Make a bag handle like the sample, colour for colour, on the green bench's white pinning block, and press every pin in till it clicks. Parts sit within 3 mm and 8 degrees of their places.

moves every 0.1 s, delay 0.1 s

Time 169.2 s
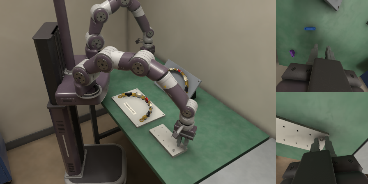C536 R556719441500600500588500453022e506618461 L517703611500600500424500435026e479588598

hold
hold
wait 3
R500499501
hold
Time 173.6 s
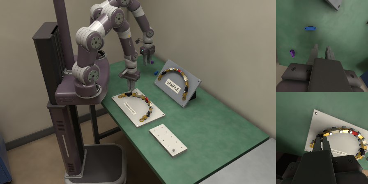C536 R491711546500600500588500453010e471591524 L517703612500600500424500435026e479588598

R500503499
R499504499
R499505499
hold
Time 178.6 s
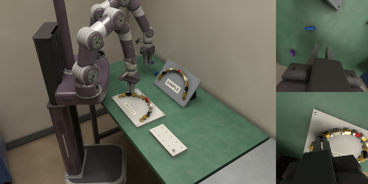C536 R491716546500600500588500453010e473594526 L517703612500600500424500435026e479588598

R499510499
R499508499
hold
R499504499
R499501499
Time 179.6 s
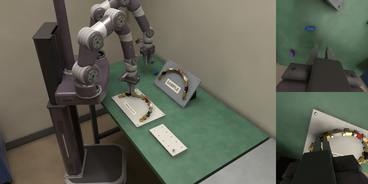C536 R491717546500600500588500453015e474595526 L517703612500600500424500435026e479588598

hold
hold
R499496499
R500490498
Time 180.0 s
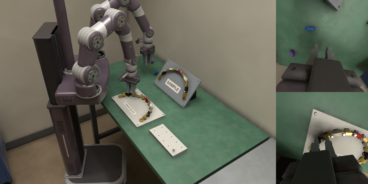C536 R491716546500600500588500453022e473594526 L517703612500600500424500435026e479588598

R504487489
R510487474
R517491460
R523496450
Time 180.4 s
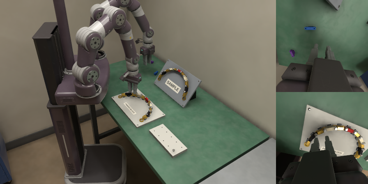C536 R496711536500600500588500453022e475590518 L517703612500600500424500435026e479588598

R526499444
R525499442
R525499443
R525500443
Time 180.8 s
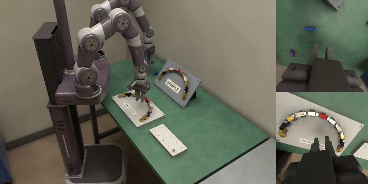C536 R508711512500600501588501453022e482589503 L517703612500600500424500435026e479588598

R526500443
R526499442
R526499442
R527500442
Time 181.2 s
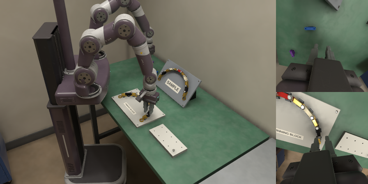C536 R520711487500600501588501453022e488592487 L517703612500600500424500435026e479588598

R527500443
R526499443
R526499442
R526500442
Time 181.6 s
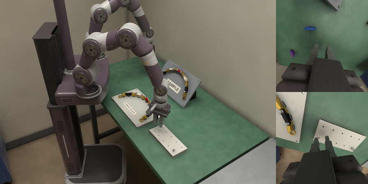C536 R532711463500600501588500453022e493597473 L517703612500600500424500435026e479588598

R526501443
R525502445
R521506453
R516514464
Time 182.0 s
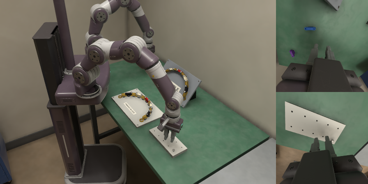C536 R542712442500600501588500453022e497603463 L517703611500600500424500435026e479588598

R510517478
R504515491
R501510498
hold
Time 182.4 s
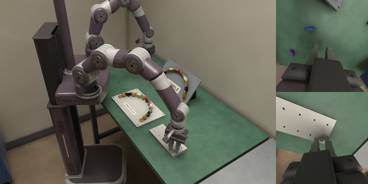C536 R546719434500600500588500453022e501613457 L517703611500600500424500435026e479588598

R499500501500500500500
hold
hold
R499499500500500500478
hold
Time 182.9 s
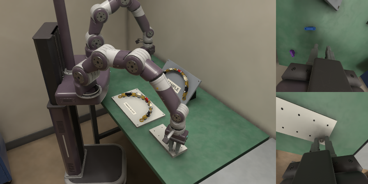C536 R546720434500600500588500453022e501614457 L517703611500600500424500435026e479588598

hold
hold
R499494501
R499485501
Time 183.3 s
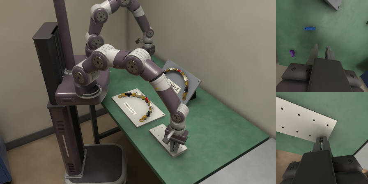C536 R546719434500600500588500453010e501614457 L517703611500600500424500435026e479588598

R496475507
R490468517
R482471531500500500500
R474483546
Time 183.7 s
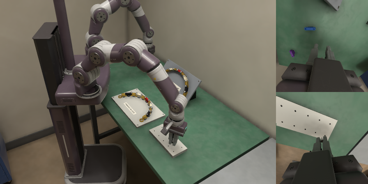C536 R542707441501600500588499453010e495602463 L517703611500600500424500435026e479588598

R469493555
R468497557
R467499558
R467500558
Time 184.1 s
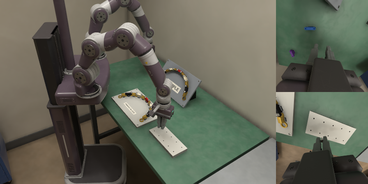C536 R530705462501600499588499453010e490593473 L517703612500600500424500435026e479588598

R467500557
R467499557
R467499557
R467500557
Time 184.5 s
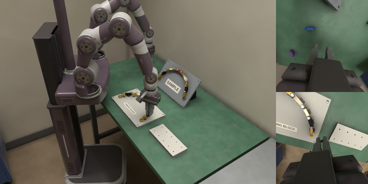C536 R516705487501600499588499453010e483587486 L517703612500600500424500435026e479588598

R468500557
R467500557
R467500557
R467500556
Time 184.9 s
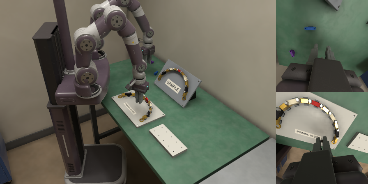C536 R500706515501600498588498453010e474584504 L517703612500600500424500435026e479588598

R468500556
R468501555
R471503549
R477507540
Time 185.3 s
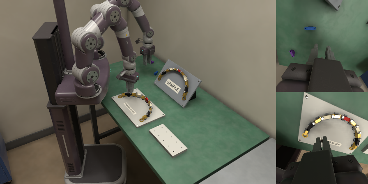C536 R489706536501600499588499453010e468585515 L517703612500600500424500435026e479588598

R484511527
R492512512
R497509503501500500500
R499505499
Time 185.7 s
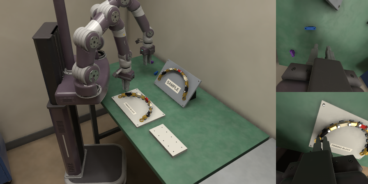C536 R483711546500600500588500453010e467589524 L517703612500600500424500435026e479588598

R499501499
hold
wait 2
R499500499
R499502499
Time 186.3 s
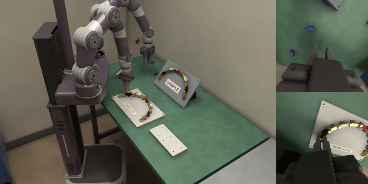C536 R483711546500600500588500453010e467590524 L517703612500600500424500435026e479588598

R499504499
R499505499
hold
hold
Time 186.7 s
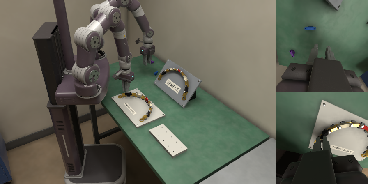C536 R483713546500600500588500453010e467590525 L517703612500600500424500435026e479588598

R499499499
R499497499
R499496499
R498496498
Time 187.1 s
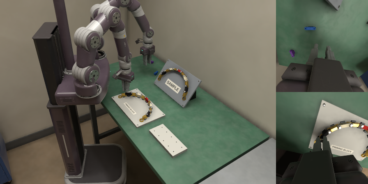C536 R483712545500600500588500453010e467590524 L517703612500600500424500435026e479588598

hold
hold
hold
R500501500
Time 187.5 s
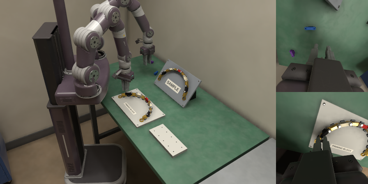C536 R483711545500600500588500453010e467590524 L517703612500600500424500435026e479588598

R500502500
R500503500
R499504499
R499503499
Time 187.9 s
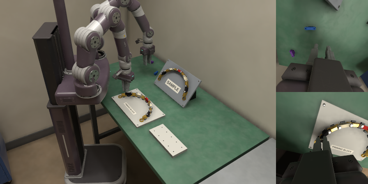C536 R483713546500600500588500453010e467590525 L517703612500600500424500435026e479588598

hold
hold
R499500499
R499497498
R499496498
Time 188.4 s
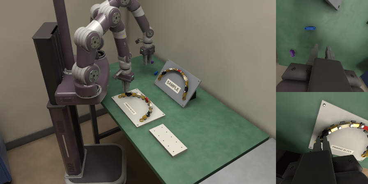C536 R483713546500600500588500453010e467590525 L517703612500600500424500435026e479588598

hold
R498498499
hold
hold
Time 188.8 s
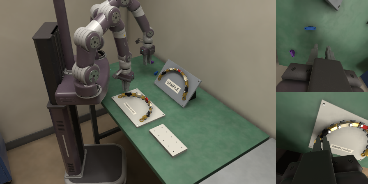C536 R483712545500600500588500453010e467590524 L517703612500600500424500435026e479588598

hold
R500500499
R500501499
R500503499
R499505499
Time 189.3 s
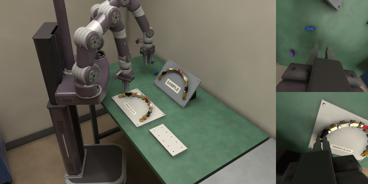C536 R483712545500600500588500453010e467590524 L517703612500600500424500435026e479588598

hold
hold
hold
R499503499
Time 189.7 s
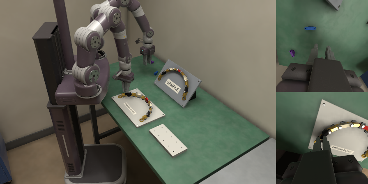C536 R483713545500600500588500453010e468591525 L517703612500600500424500435026e479588598

R499506500
R499508500
R499509499
R499509499
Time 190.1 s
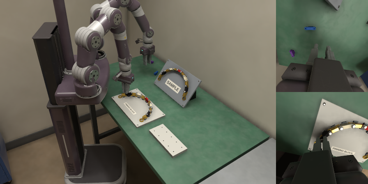C536 R483716545500600500588500453010e469593526 L517703612500600500424500435026e479588598

R499509499
R499508499
hold
R500504499
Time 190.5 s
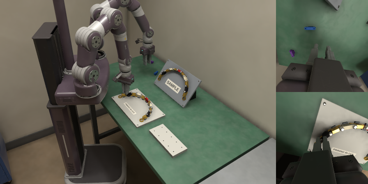C536 R483717545500600500588500453010e469594527 L517703612500600500424500435026e479588598

R499501499
R499500499
hold
hold
R499500499500500500523
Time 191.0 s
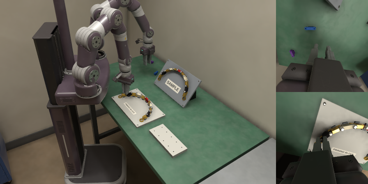C536 R483717545500600500588500453010e469594527 L517703612500600500424500435026e479588598

hold
hold
hold
R500499499
R500491499
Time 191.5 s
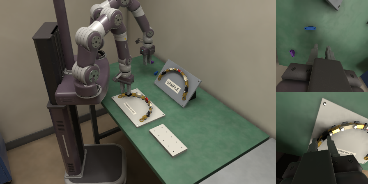C536 R483717545500600500588500453033e469594527 L517703612500600500424500435026e479588598

R500479499
R500462498
R501450496
R503449491
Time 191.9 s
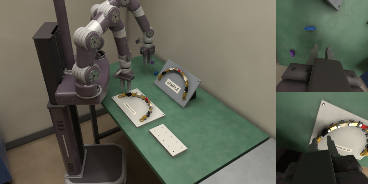C536 R483708545500600500588500453033e465587522 L517703612500600500424500435026e479588598

R507457486
R513474480
R516489477
R513497479
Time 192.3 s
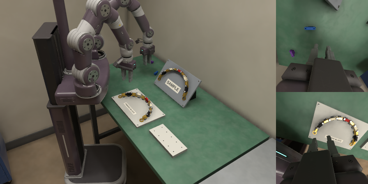C536 R488690538500600501588500453033e459577507 L517703612500600500424500435026e479588598

R509499485
R504500492
hold
hold
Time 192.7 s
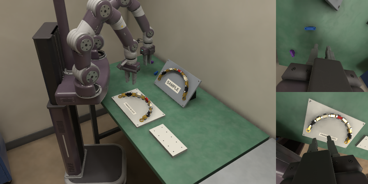C536 R491689533500600500588500453033e460576506 L517703612500600500424500435026e479588598

hold
hold
hold
hold
